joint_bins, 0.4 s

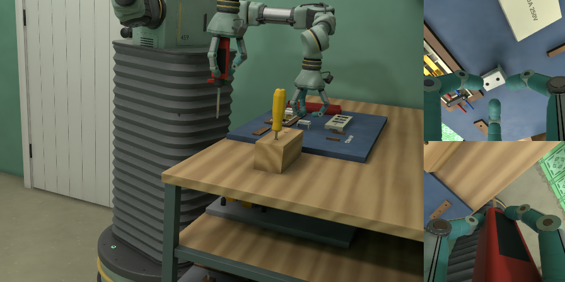R joints 113 46 -104 105 -110 111 -18, 469 -250 1016, -4 -3 -100, -78 -62 5, 37, tips 0 -23 144, 29 7 146, -21 16 146. L joints 92 26 -104 93 -117 92 59, 520 111 858, 0 0 -100, 95 32 0, 33, tips 0 25 133, 22 -12 132, -21 -12 133. Torso joints 332. Base. Camera 1322 -1196 1180, -65 71 -27, 72 69 6

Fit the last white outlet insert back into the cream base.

128 128 128 128 128 128 128 39 128 128 128 128 128 128 128 128 128 125 127 127 126 127 125 127 60 128 128 128 128 128 128 128 128 128 128 128 128 128
